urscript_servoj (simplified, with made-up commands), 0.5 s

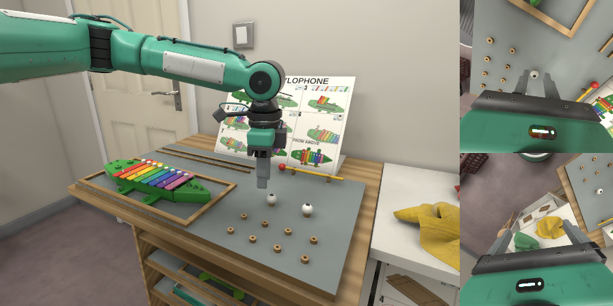R joints 102 37 -86 99 -78 100 -110, 577 -154 282, 0 0 -100, 10 100 0, 110. L joints 94 46 -104 106 89 -78 2, 569 224 82, 1 0 -100, 85 53 0, 32. Torso joints 632. Base. Camera 197 -109 336, 60 71 -36, 76 -65 -4
right: servoj([1.7853, 0.6401, -1.4932, 1.7333, -1.3673, 1.7425, -1.9255])
right: rq_move(0)
left: servoj([1.6409, 0.8042, -1.8196, 1.8445, 1.5556, -1.3623, 0.0297])
left: rq_move(181)
set_torso([0.632])
set_base([0.000, 0.000, 0.0000])

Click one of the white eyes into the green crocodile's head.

right: servoj([1.7850, 0.6408, -1.4933, 1.7345, -1.3675, 1.7422, -1.9249])
left: servoj([1.6025, 0.7510, -1.8166, 1.7986, 1.5383, -1.3460, -0.2300])
set_base([0.000, 0.000, 0.0002])
